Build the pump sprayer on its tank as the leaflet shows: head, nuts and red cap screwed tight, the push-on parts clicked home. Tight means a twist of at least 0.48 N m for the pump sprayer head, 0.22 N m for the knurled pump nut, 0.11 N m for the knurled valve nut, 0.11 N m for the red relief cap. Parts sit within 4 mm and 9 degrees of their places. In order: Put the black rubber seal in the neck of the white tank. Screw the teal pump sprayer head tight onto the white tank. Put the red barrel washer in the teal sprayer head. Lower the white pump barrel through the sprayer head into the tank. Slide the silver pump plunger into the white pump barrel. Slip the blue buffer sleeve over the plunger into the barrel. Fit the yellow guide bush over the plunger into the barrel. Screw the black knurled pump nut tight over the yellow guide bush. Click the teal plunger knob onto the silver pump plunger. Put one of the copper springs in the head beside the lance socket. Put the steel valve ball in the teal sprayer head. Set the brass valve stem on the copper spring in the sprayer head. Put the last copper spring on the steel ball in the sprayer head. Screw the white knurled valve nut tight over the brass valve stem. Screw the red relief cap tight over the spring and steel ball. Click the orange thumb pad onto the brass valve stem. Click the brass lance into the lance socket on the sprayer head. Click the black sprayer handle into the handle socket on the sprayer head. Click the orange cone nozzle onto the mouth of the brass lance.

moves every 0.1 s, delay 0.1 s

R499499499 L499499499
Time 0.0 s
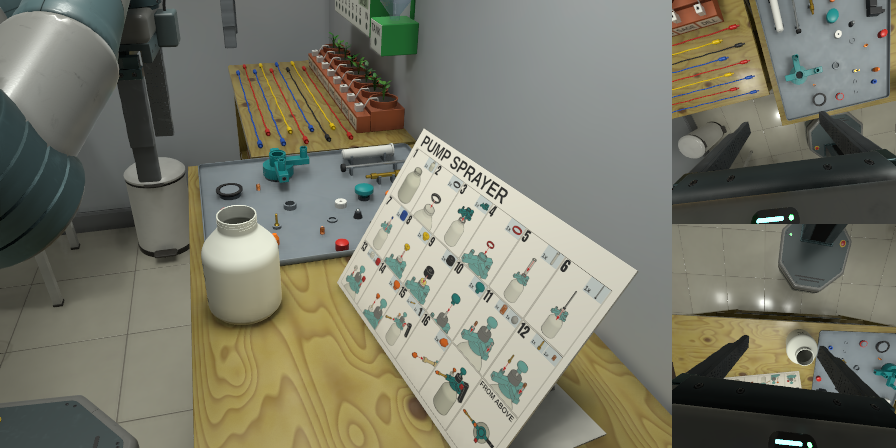C531 R444572412500600500486500599128e438542336 L441572569500600500514500401128e369541594

B501499495
B505498484
B510496468
B515494452
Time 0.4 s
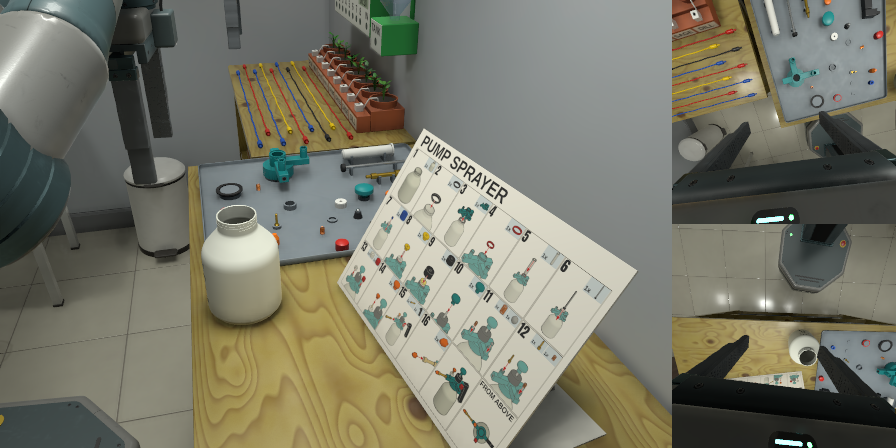C531 R443571408500600500489500599128e437542334 L446572565500600500511500401128e373541593

B519492440
B522491432
B523491427
B523491427
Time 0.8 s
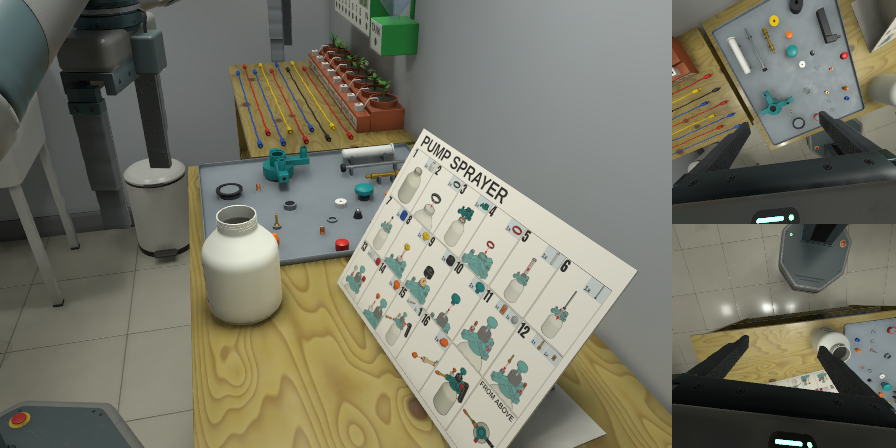C531 R446572383500600500507500600128e427542313 L476573537500600500493500400128e405541580

B521491431
B518492440
B514494452
B510496467
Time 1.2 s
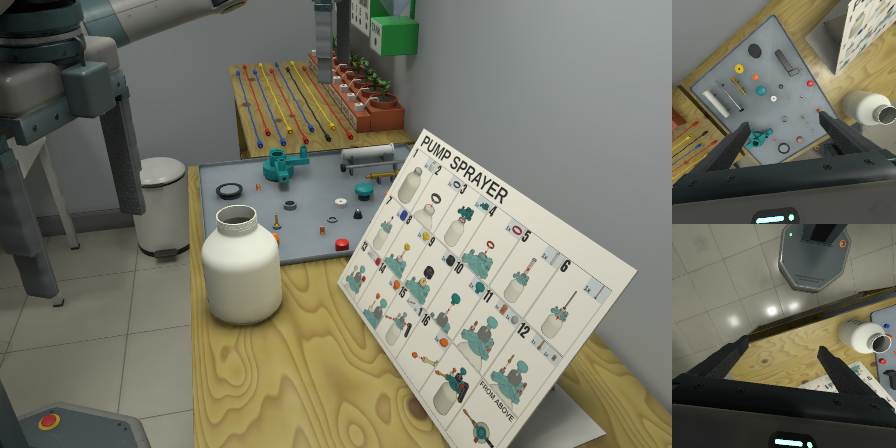C531 R442572357500600500525500597128e410542292 L500573503499600500475500403128e440541557

B505498483
hold
hold
hold
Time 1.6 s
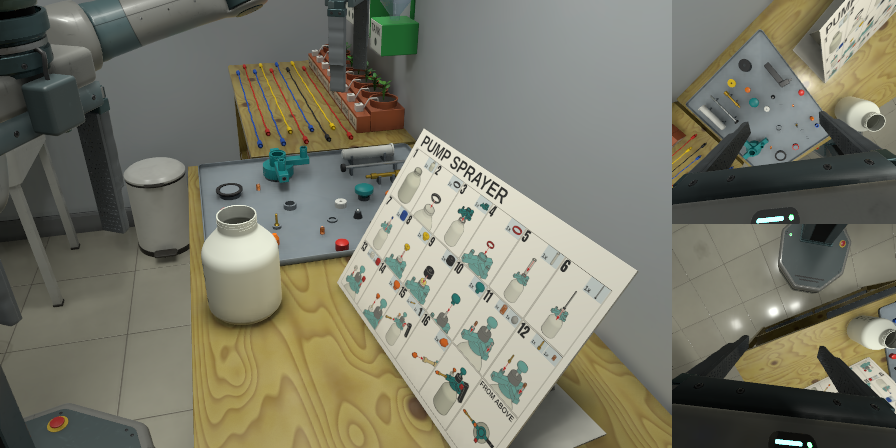C531 R440572352500600500529500596128e403542285 L504572494500600500471500404128e450541548

hold
hold
hold
hold
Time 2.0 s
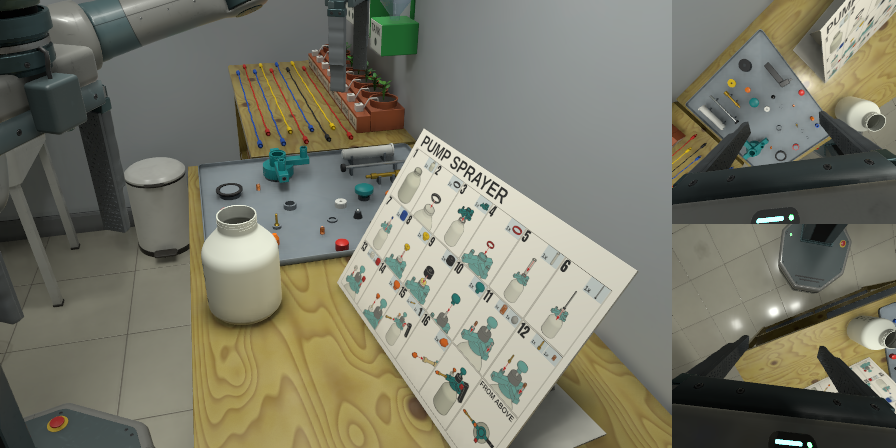C531 R440572352500600500529500596128e403542285 L505573494500600500471500404128e450541548

hold
R499500506505508498500e491493494
R500502514511516497500e481487487
R501504524518527496500e473489480
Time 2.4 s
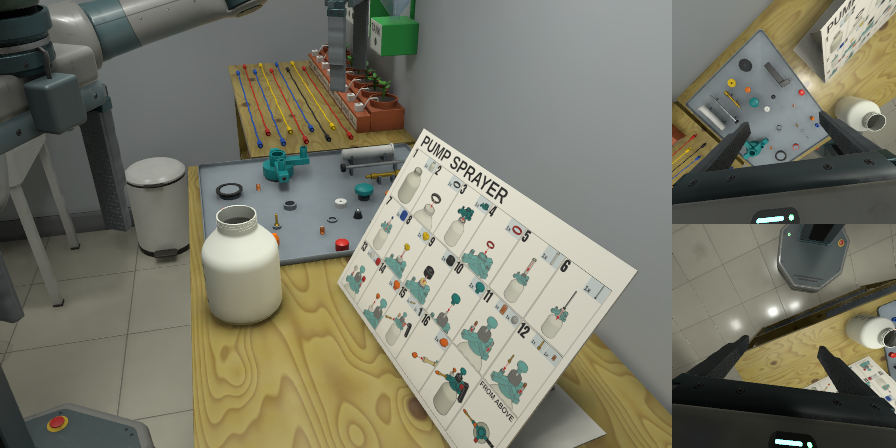C531 R440572353500600502532498595128e403542285 L505573495500600500471500404128e450541548

R502505532525536496500e472499479
R502506539530541497500e474515478
R503507542533544500500e477530478
R504510545536543503500e479539480
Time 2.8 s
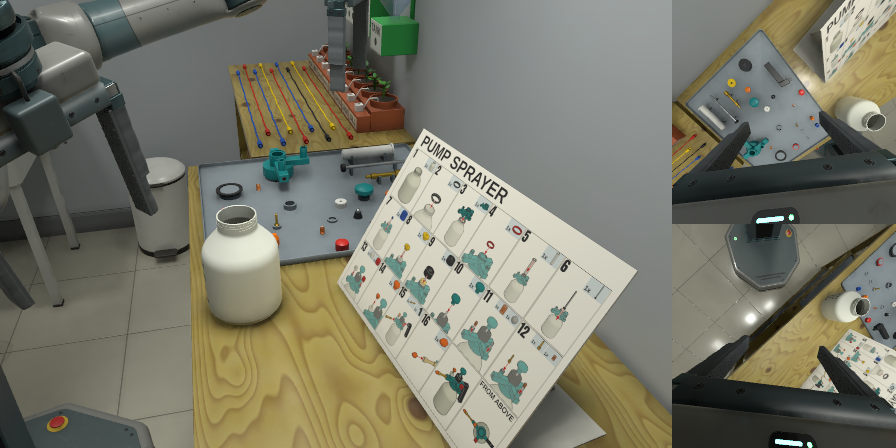C531 R441574362509597524563476574128e395540280 L504572495500600500471500404128e450541548

R505512547538542507500
R505515549539540510500
R506518551540538513500
R507523553540535515500
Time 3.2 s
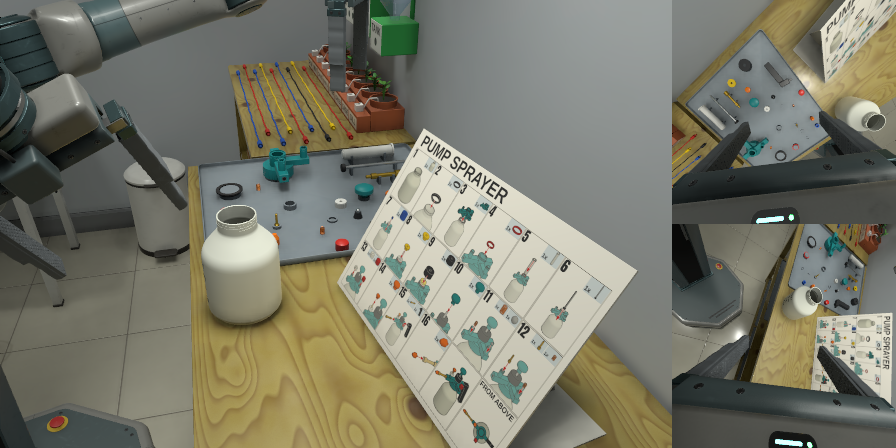C531 R443578376521583552588461527128e389551274 L505572495500600500471500404128e450541548

R508528554540532517500
R508533554537527517500
R508537552534522517500
R509540549528517514500
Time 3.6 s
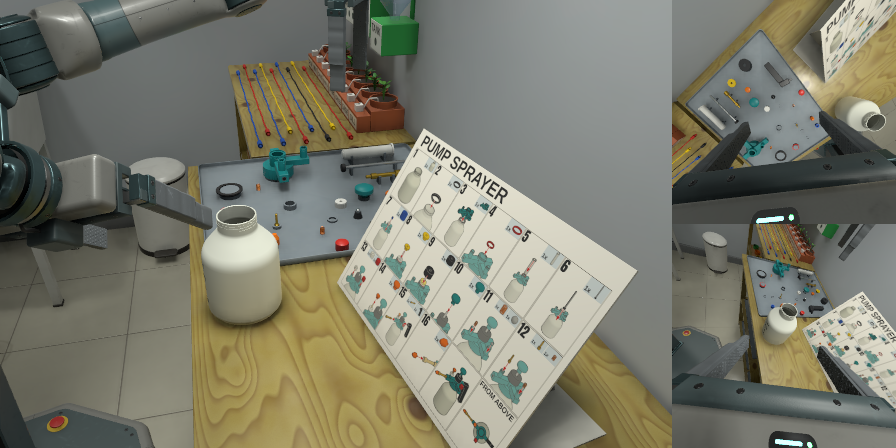C531 R446587393530562573595475482128e386567272 L505572495500600500471500404128e450541548

R509542546524513512500e506560517
R510544542518509509500
R509546539514507507500
R510547536510504505500
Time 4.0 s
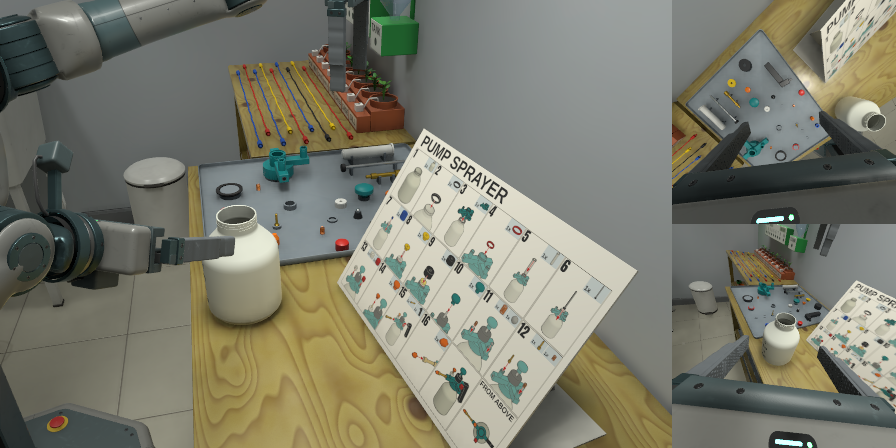C531 R450600406533547582594494466128e388585277 L505572495500600500471500404128e450541548

R509546532506503503500
R508539526
R506531520
R503519512
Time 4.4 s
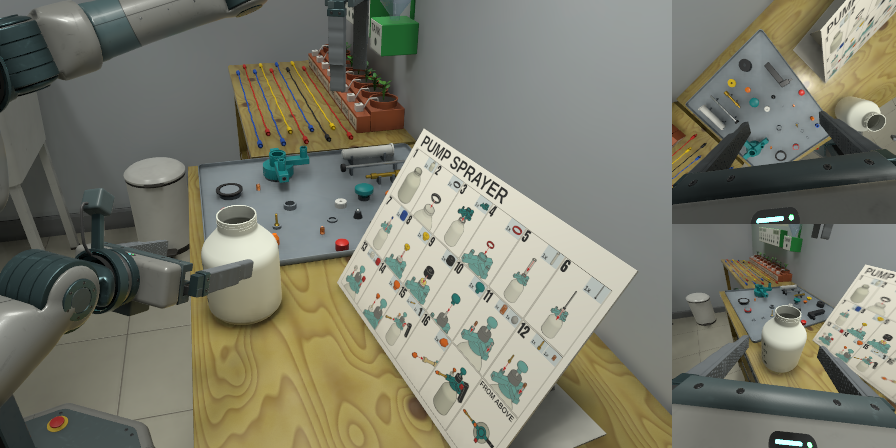C531 R453614416534543584593500463128e391600285 L505572495500600500471500404128e450541548

hold
hold
hold
hold
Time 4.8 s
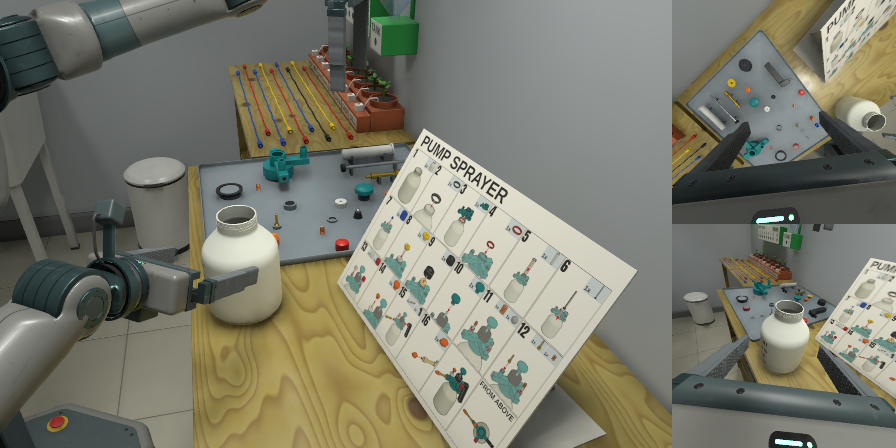C531 R454617418534543584593500462128e392604288 L505572495500600500471500404128e450541548

hold
hold
hold
R498498499
hold
hold
R498499499
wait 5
R502502506501500500500
R505505513
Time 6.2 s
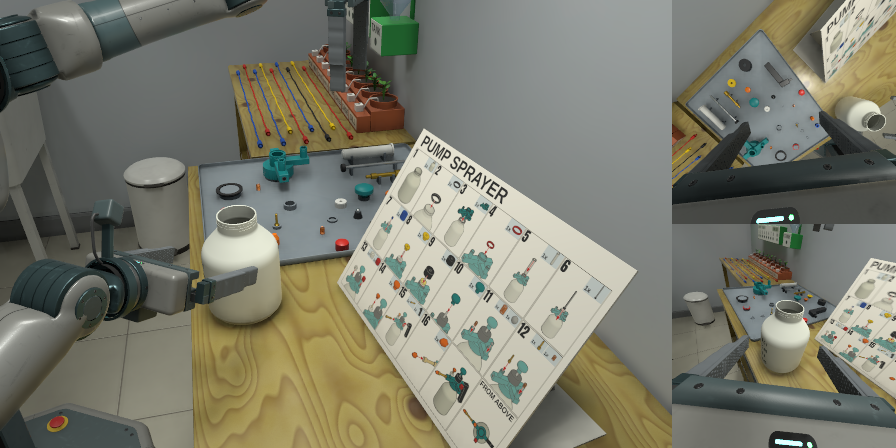C531 R454617418534543584593500462128e392604288 L505572495500600500471500404128e450541548

R509509521e515509518
R511511525
R512512527
R511513529
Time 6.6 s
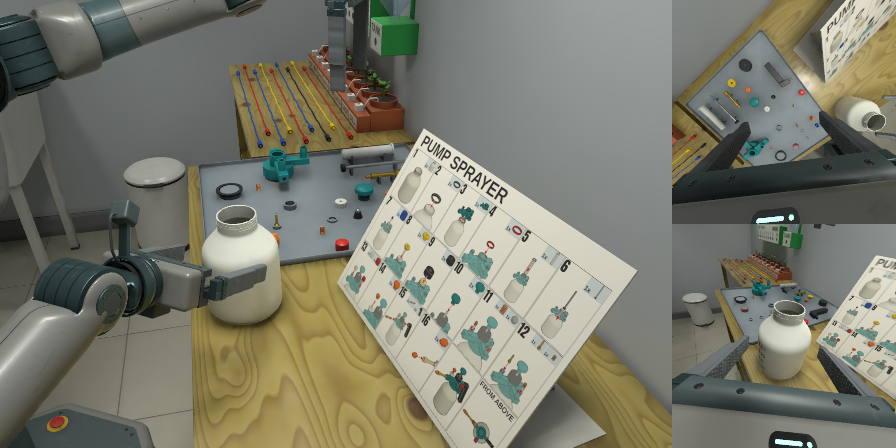C531 R457620424534542584593500463128e395606292 L505572495500600500471500404128e450541548

R511514530
R511514530
R510513527
R508511522
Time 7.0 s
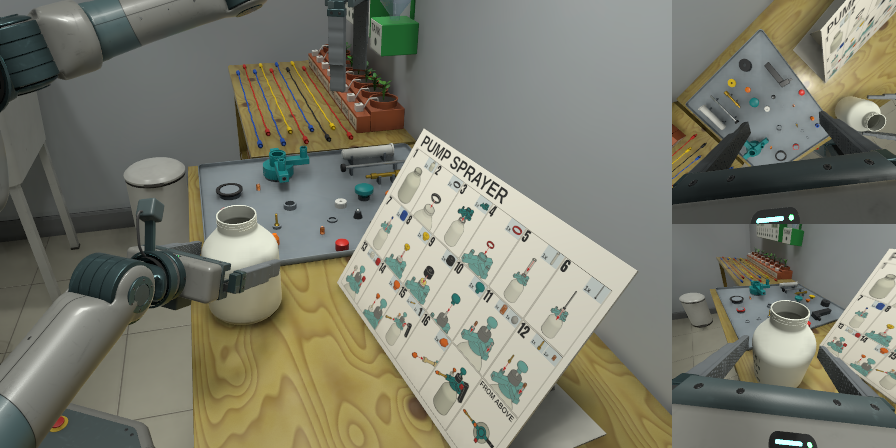C531 R460624433534542584593500463128e400611300 L505572495500600500471500404128e450541548

R504506514
R502503507
hold
hold
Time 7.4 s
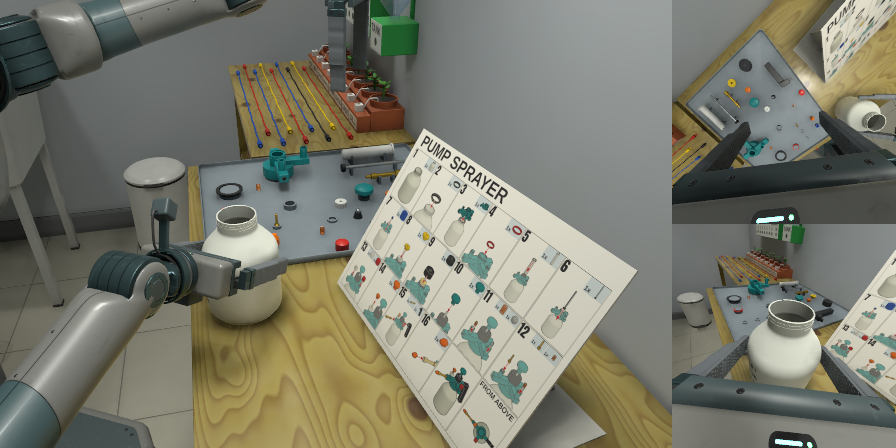C531 R462627438534542584593500462128e403614306 L505572495500600500471500404128e450541548

hold
R499499500500500500460
R499499500500500500460
R499499500500500500460
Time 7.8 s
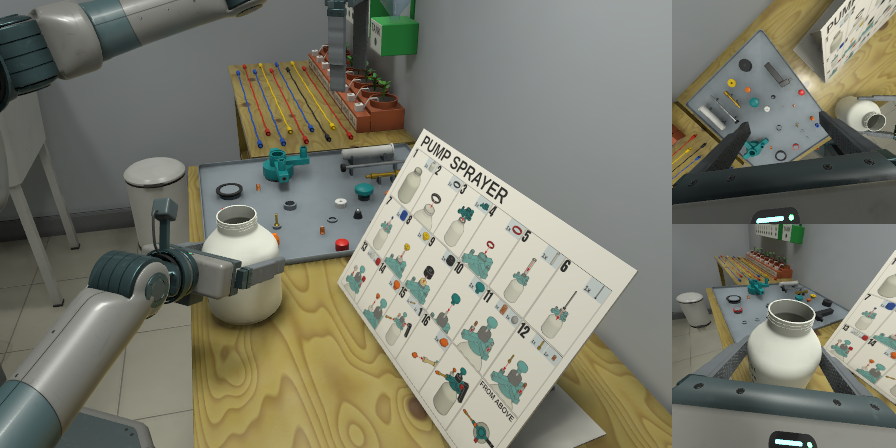C531 R462627438534542584593500462117e403615306 L505572495500600500471500404128e450541548

R498499499500500500490
R498499499500500500490
R498499499500500500490
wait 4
R498489501500499500500
R496482502500498500500e510486499
R493479505500497500500
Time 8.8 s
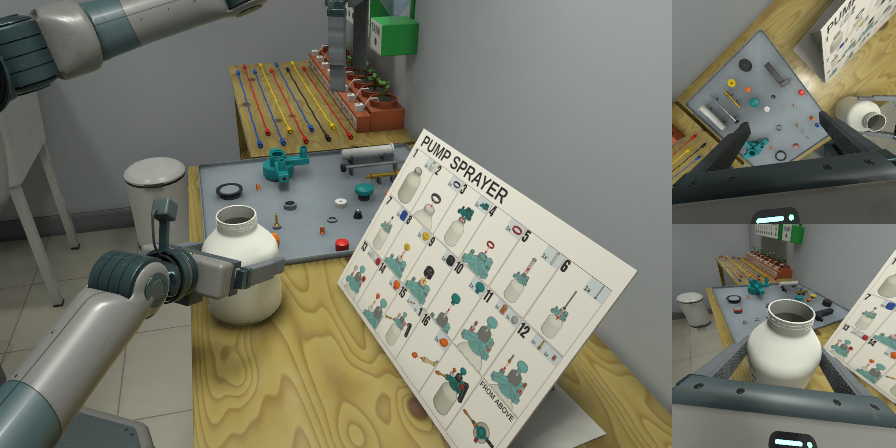C531 R462627438534542584593500462117e403615306 L505572495500600500471500404128e450541548

R490485507500495500500
R488496510501494500500
R487504510501493500500
R490510508
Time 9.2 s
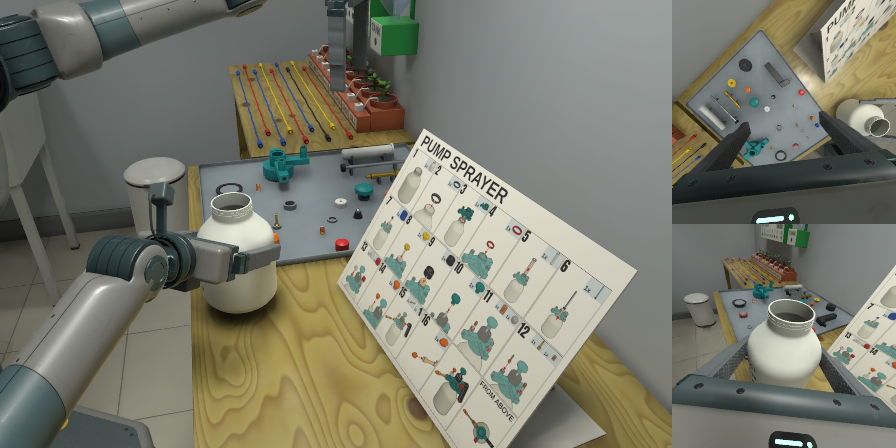C531 R460622440530542585594500466117e406611306 L505572495500600500471500404128e450541548

R493513505
R496511502
R497508500
R498504499
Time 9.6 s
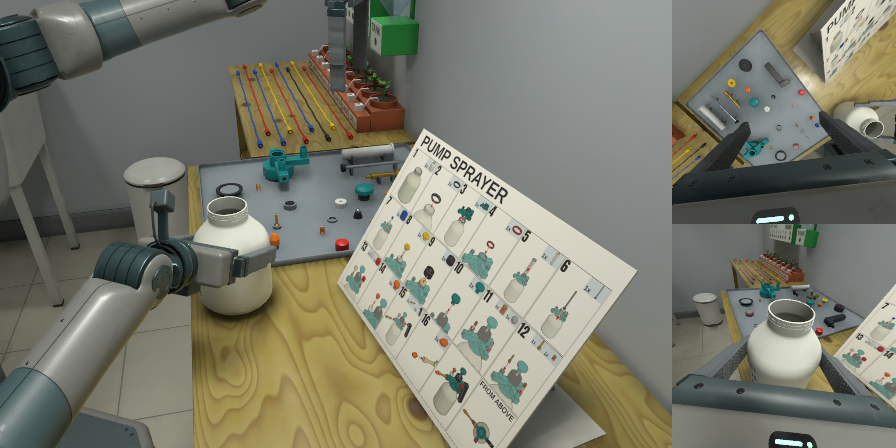C531 R458626442526542587596501470117e406612307 L505572495500600500471500404128e450541548

hold
hold
hold
hold
L492505503500500500497e495501506
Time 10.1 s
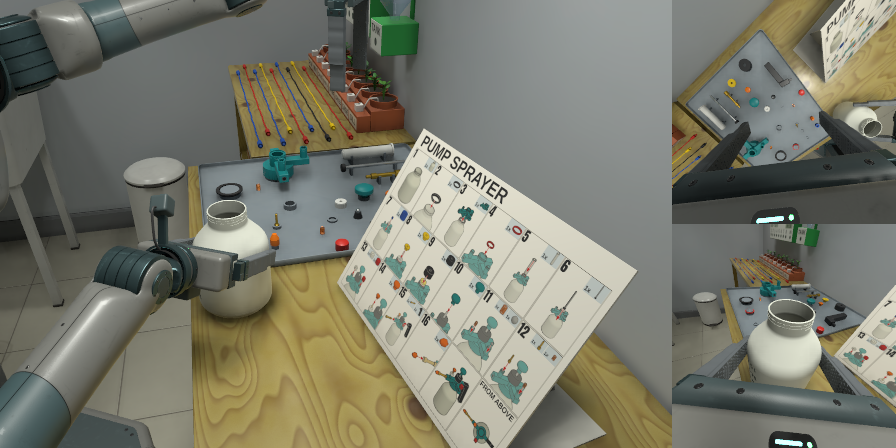C531 R458627442527542587596501471117e405612307 L505572495500600500471500404128e450541548

L484512507500499500500e486498515
L471522514500498500494e474501528
L460531520500497500487e465505536
L452538524500497500500
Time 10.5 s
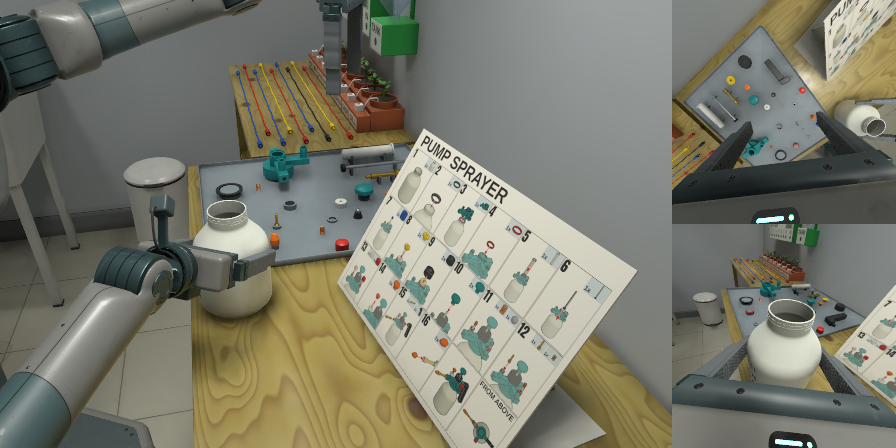C531 R458627442527542587596501471117e405612307 L500577497500600500472500404112e443541555

L448543526500497500493
R499500500500500500500 L445545527500497500500
L445545528500497501494
L444545528499497501500
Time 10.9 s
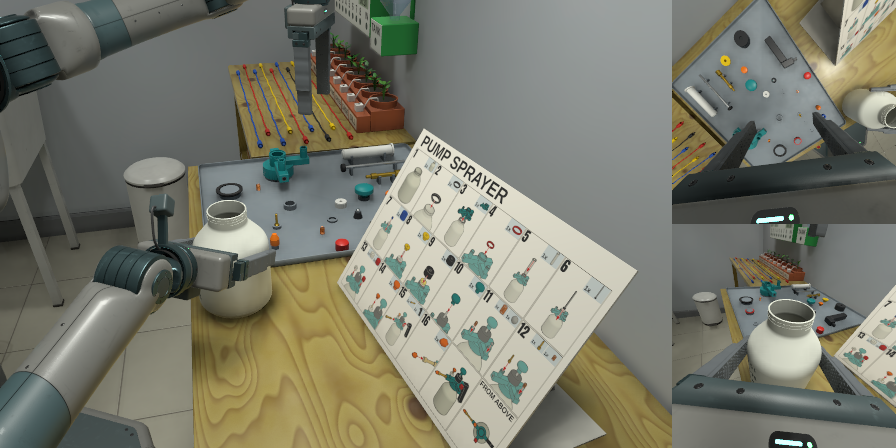C531 R458627442527542587596500471117e405613307 L487588504501600501475501403105e433546565

L444545528499496501493
L444545528
L444545528500496500493
L444545527
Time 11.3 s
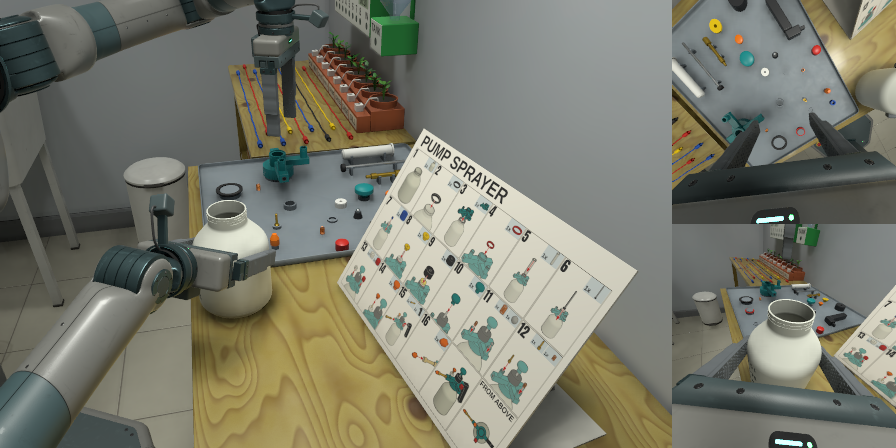C531 R458627442527542587596500471117e406613307 L470602513500600500478500402092e416554576

L445545527500496500494
L447545526
Re501499501 L449545526500497501496e437512515
L454544523500497501500e442511511
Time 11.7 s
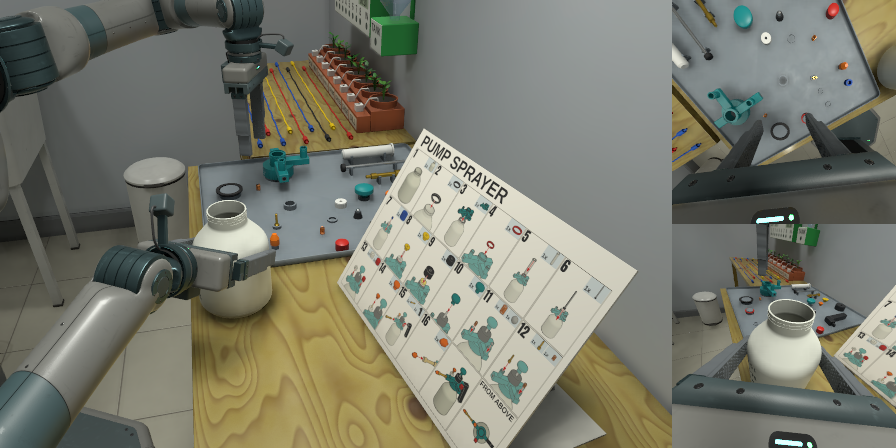C531 R458627442527542587596500471117e406612307 L454617522501600500482500402079e396558584

L459543520
L470537514500498500500
L480531509
L489519504
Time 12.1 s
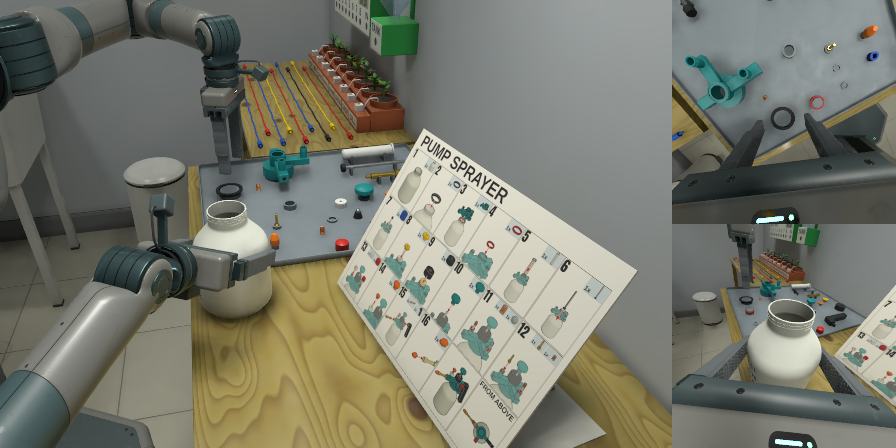C531 R458627442527542587596500471117e406612307 L441630529500600500484500401075e380561587

L495510502
hold
hold
hold
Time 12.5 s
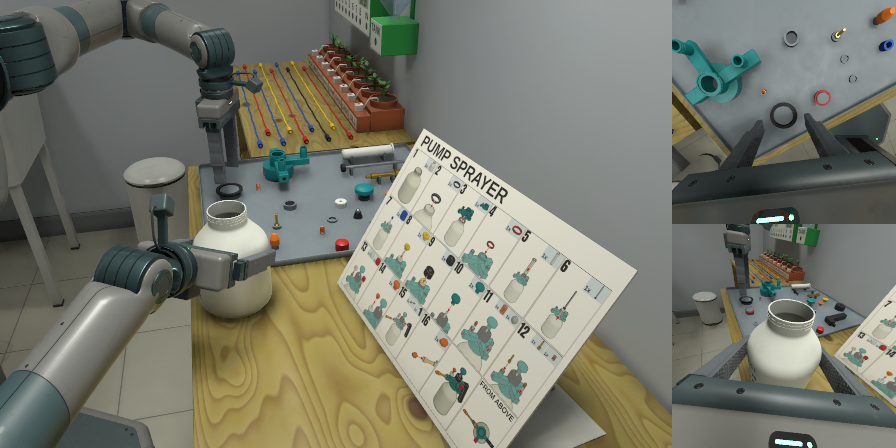C531 R458627442527542587596500471117e406612307 L439635530500600500485500401075e376561587

hold
hold
hold
L499498499
hold
hold
hold
hold
L499499499
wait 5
L499505500
L499512500
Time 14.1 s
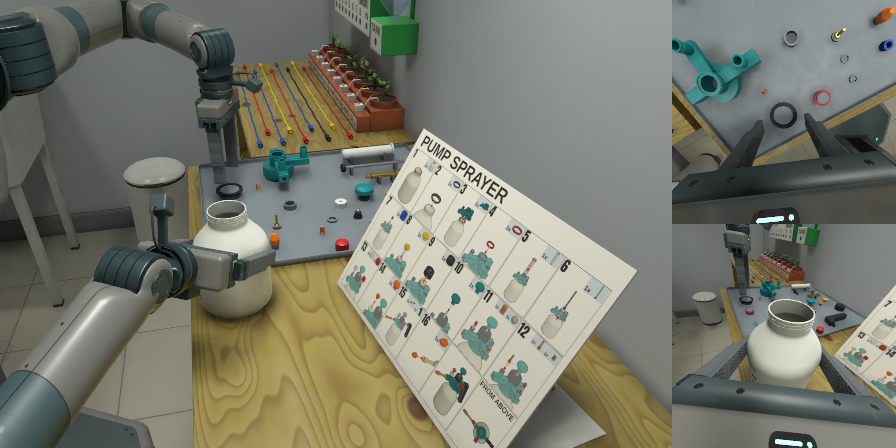C531 R458627442527542587596500471117e406612307 L439635530500600500485500401075e376561587

L499519500
L499521500
L500520499
L499518499
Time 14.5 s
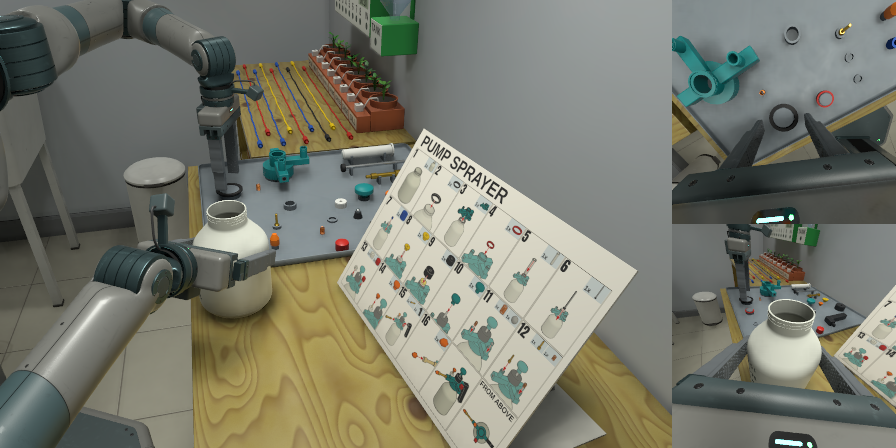C531 R458627442527542587596500471117e406612307 L439640530500600500485500401075e377561587

L499513499e502504500
L499507499e502502500
Le501502500
hold
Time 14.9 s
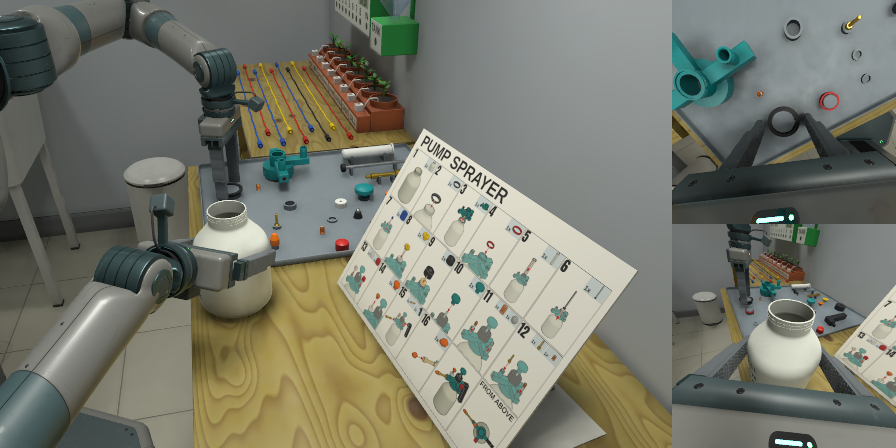C531 R458627442527542587596500471117e406612307 L439645530500600500485500401075e378561587

hold
hold
L499499499500500500479
hold
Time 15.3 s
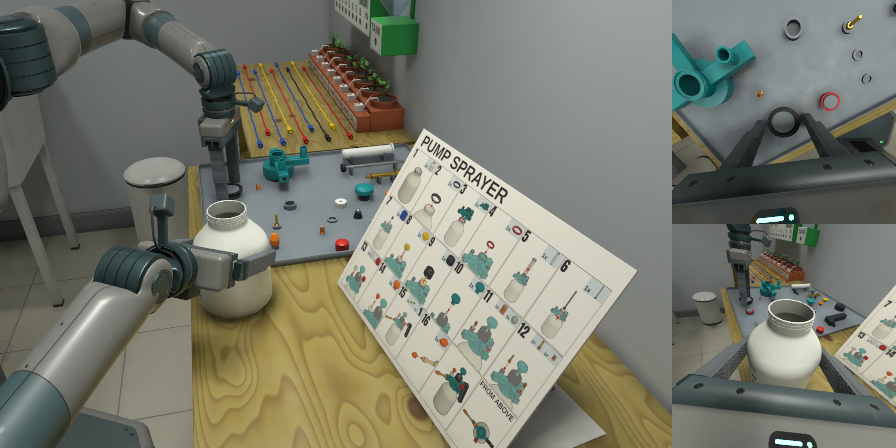C531 R458627442527542587596500471117e406612307 L439645530500600500485500401071e378561587

hold
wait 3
L499489499500499500500
L500478495500498500500
L504466482500493500500
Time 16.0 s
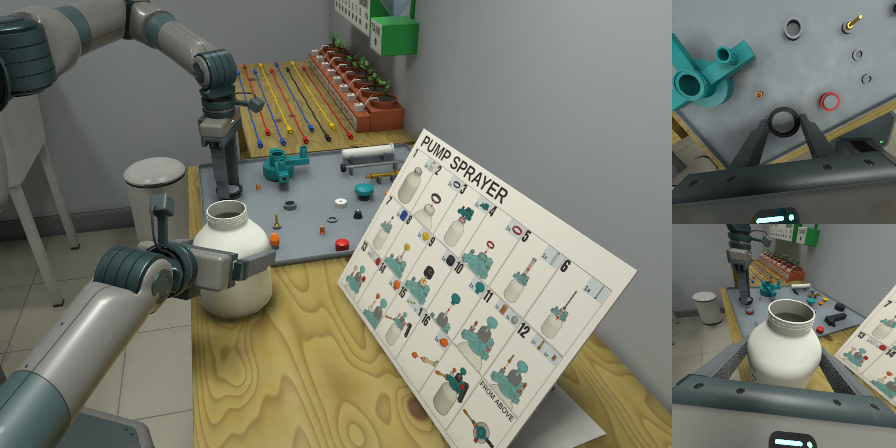C531 R458627442527542587596500471117e406612307 L439645530500600500485500401059e378561587

L509459466500487500500
L513458451500481500500
L516459441500478500500
L517461435500475500500
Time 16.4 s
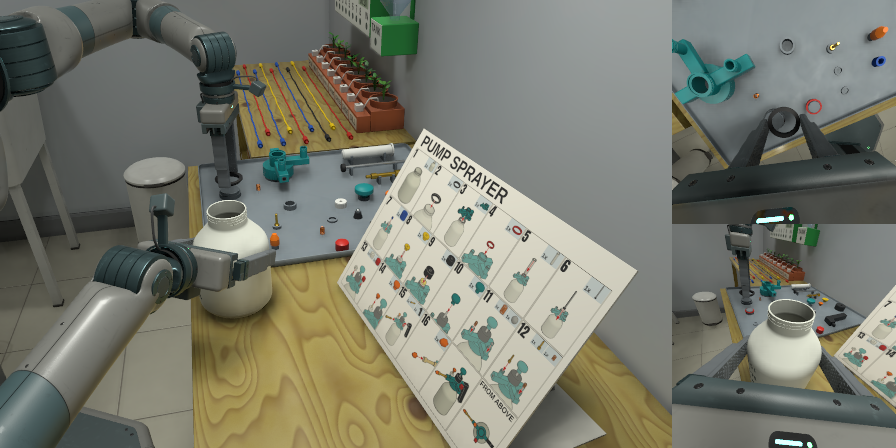C531 R458627442527542587596500471117e406612307 L441634522500600500496500400059e386560586

L517463432499474500500
L518465430499473500500
L518466430499473500500e585480458
L518466429499473501500e583474452
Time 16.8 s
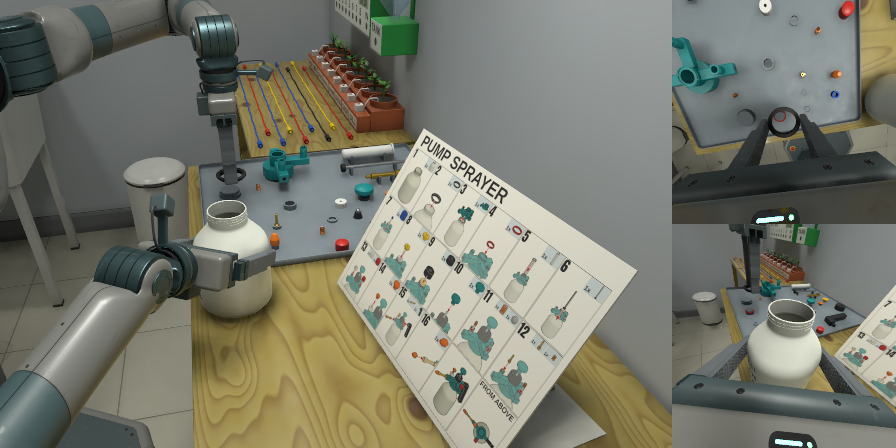C531 R458627442527542587596500471117e406612307 L447623502501600500523500403059e411557579

L518466430500473500500e579472447
L518466430500473500500e573471443
L518466430500473500500e567472439
L518468430499473500500e559471438
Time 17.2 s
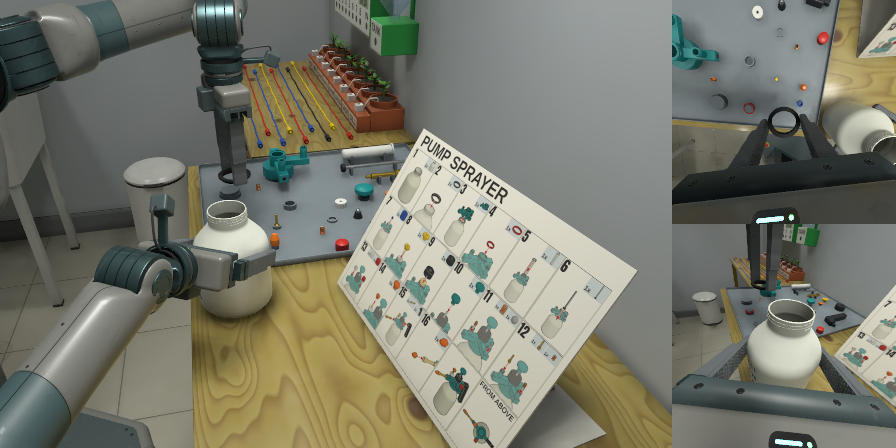C531 R458627442527542587596500471117e406612307 L453613481500600501549501413059e436549563

L517470431499473500500
L516474433499474499500
L515480438499476499500
L512491451499481499500
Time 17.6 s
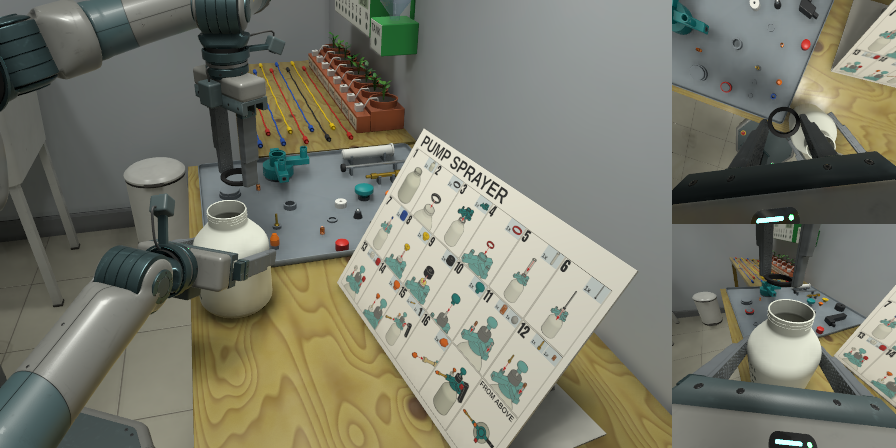C531 R458627442527542587596500471117e406612307 L458604460500600501572501430059e453541544

L508501466499487500500
L503506482
L501505492
hold
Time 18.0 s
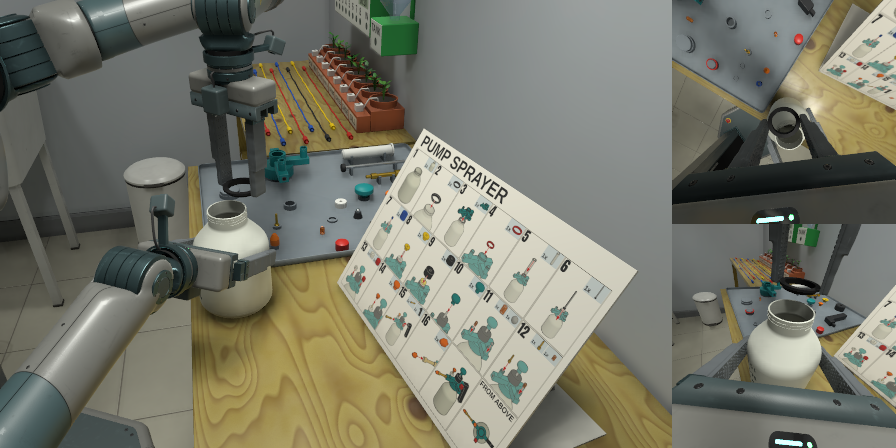C531 R458627442527542587596500471117e406612307 L462602448500600500582500443059e460538532

hold
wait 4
L498499498
L497499496
L495499494
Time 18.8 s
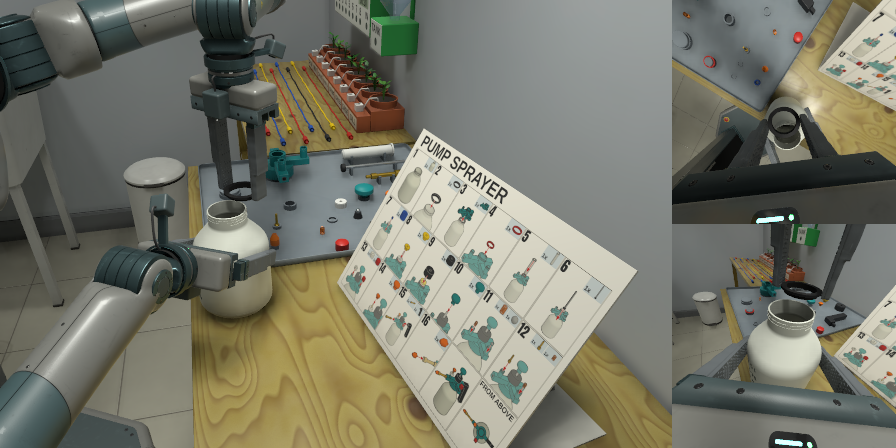C531 R458627442527542587596500471117e406612307 L462603447500600500583500444059e461538532

L495499493
L494499493
L494499493
L494500493
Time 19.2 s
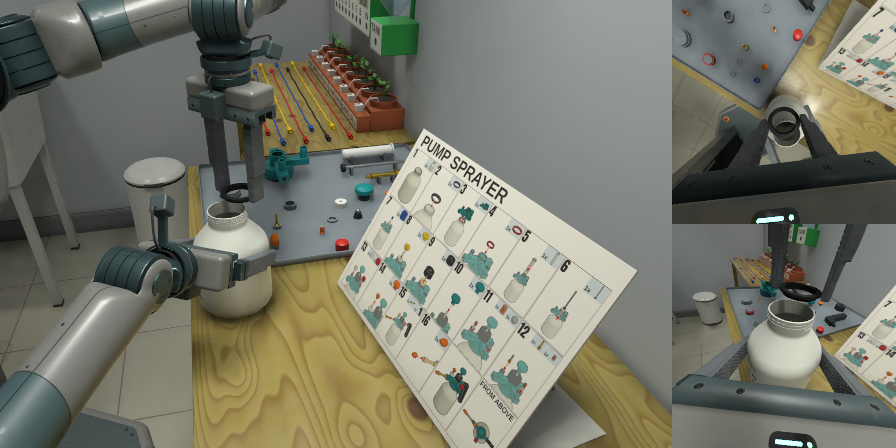C531 R458627442527542587596500471117e406612307 L461603445500600500583500444059e462538530

L495500493
L495500492
L495499492
L494499492501500499500
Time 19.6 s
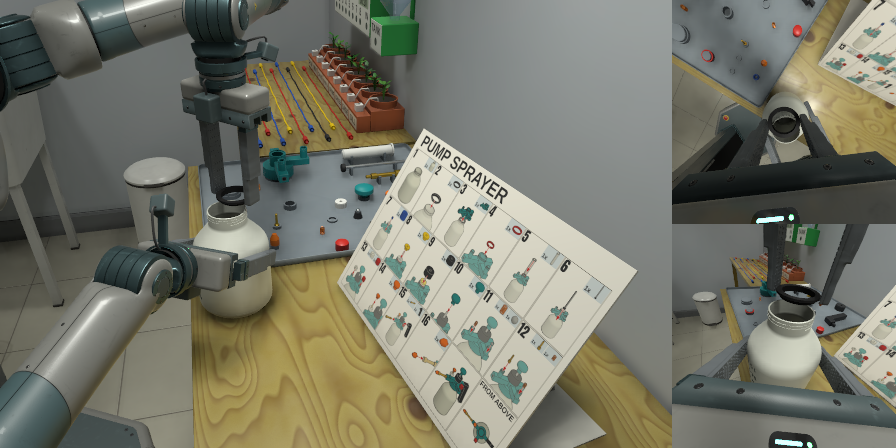C531 R458627442527542587596500471117e406612307 L460603443500600500583500444059e463538528

L494499493
L494499493
L495499493
L495499493
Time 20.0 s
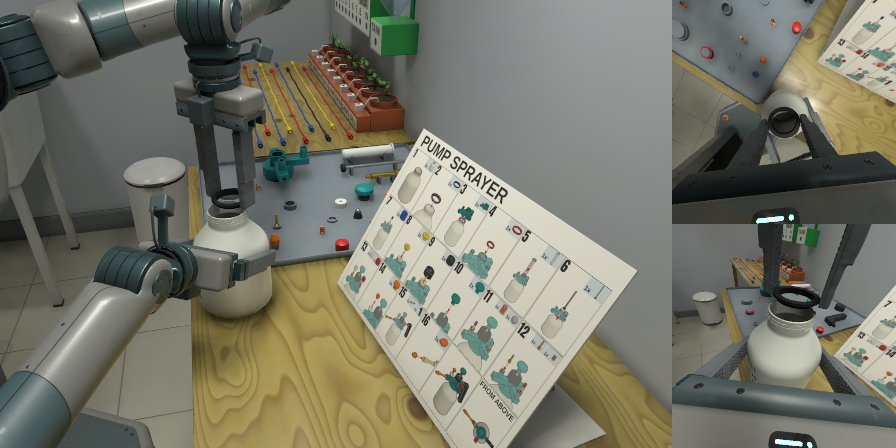C531 R458627442527542587596500471117e406612307 L458603441501600501583500444059e464537525

L495500493
L495500494
hold
L498500498
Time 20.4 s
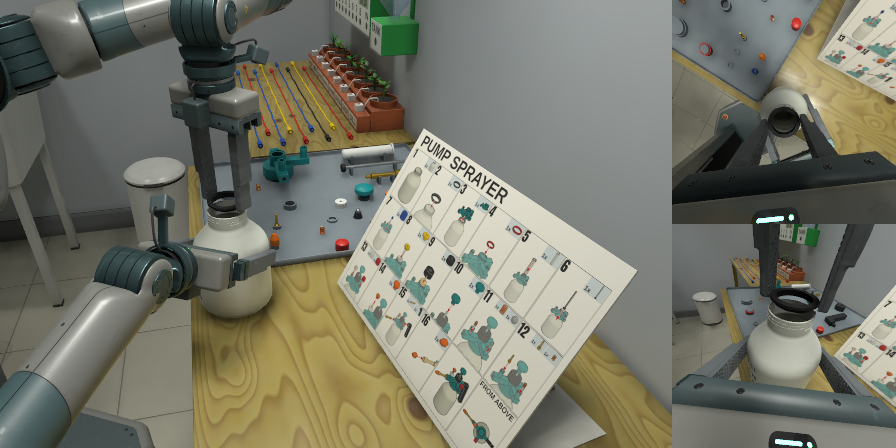C531 R458627442527542587596500471117e406612307 L457603439501600501583500444059e465536523

hold
L499501499
L499503499
L499504499
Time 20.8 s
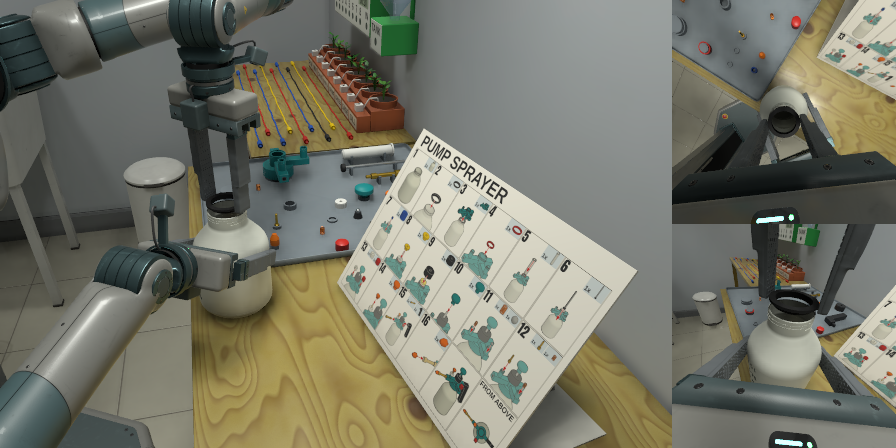C531 R458627442527542587596500471117e406612307 L457604439501600501583500444059e465536522

L499504500
L499503500
L499503500
hold
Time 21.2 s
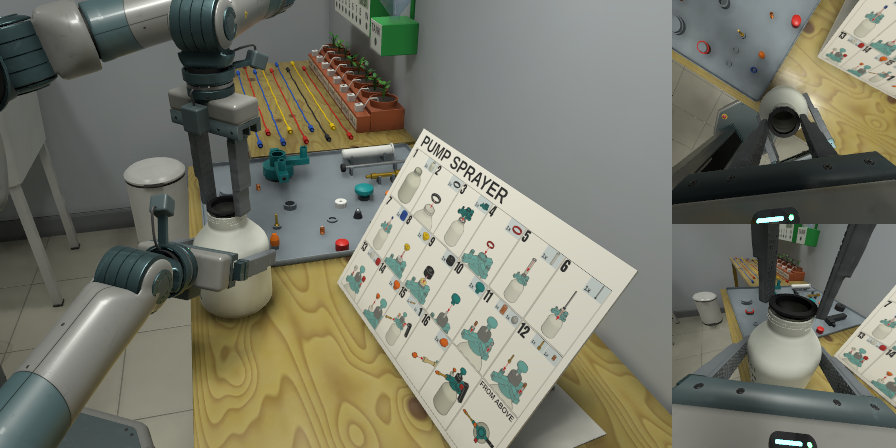C531 R458627442527542587596500471117e406612307 L457605439501600501583500444059e465537522

L499502500
hold
L499501500
hold
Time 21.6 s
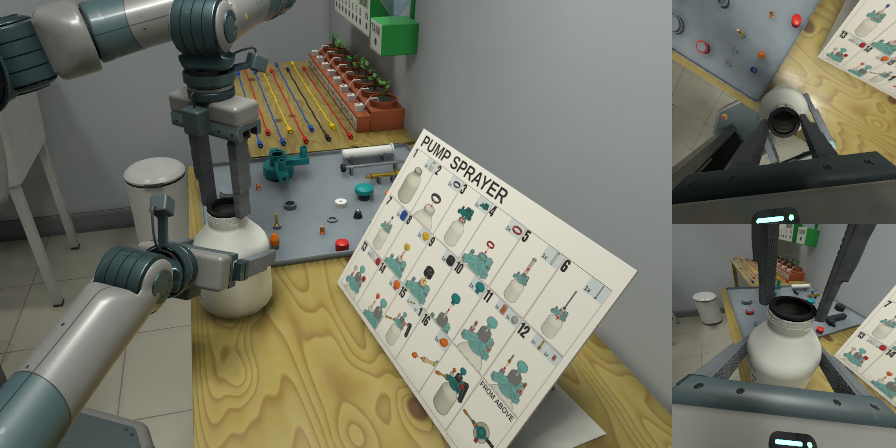C531 R458627442527542587596500471117e406612307 L457606439501600501583500444059e465538522

L498501499
hold
L499501499
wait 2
L499499500
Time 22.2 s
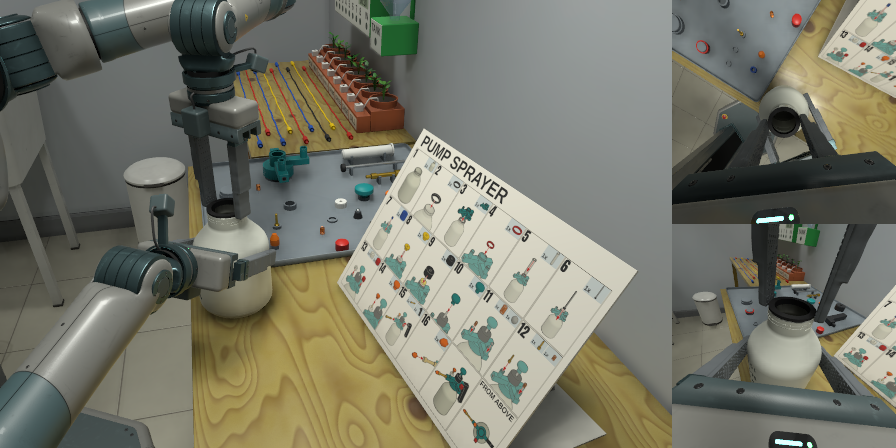C531 R458627442527542587596500471117e406612307 L457606439500600501583500444059e465538522

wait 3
L499499499500500500515
L499499499500500500511
hold
hold
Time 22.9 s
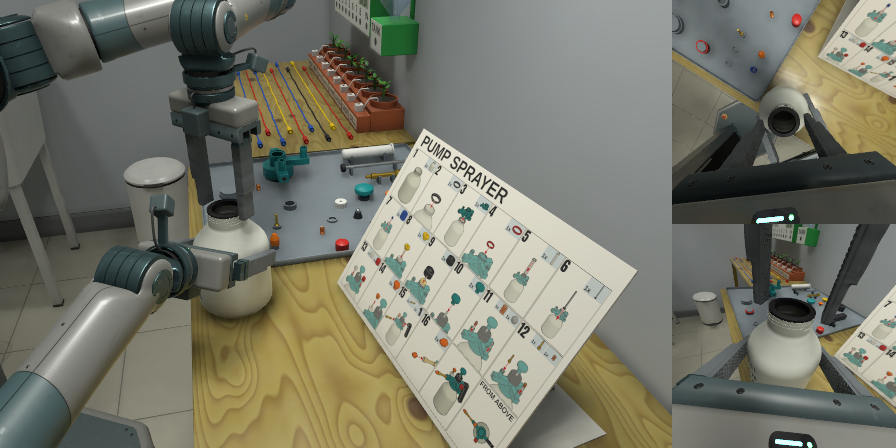C531 R458627442527542587596500471117e406612307 L457606439500600501583500444070e465538522

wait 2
L499490501
L499482506500500500503
L500480523
L501486544
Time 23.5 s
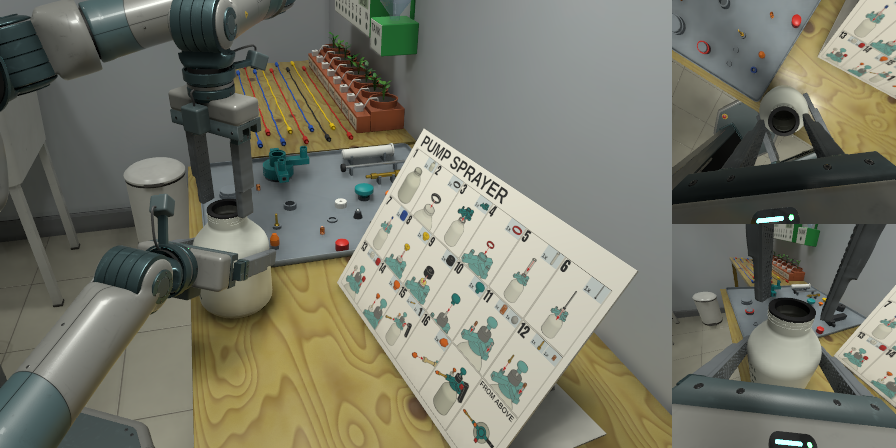C531 R458627442527542587596500471117e406612307 L457604439501600500583500444073e465537523

L503497562500499500500
L503506573500499500504
L503514576
L503518577
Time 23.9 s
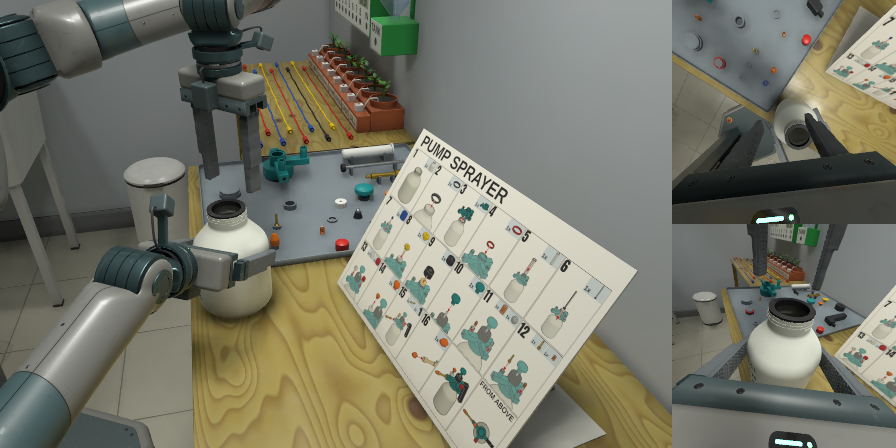C531 R458627442527542587596500471117e406612307 L458602454500600500583500444077e457539539

L503520577501499500500
L503520577501499500504
L503520577
L503520577501499500500
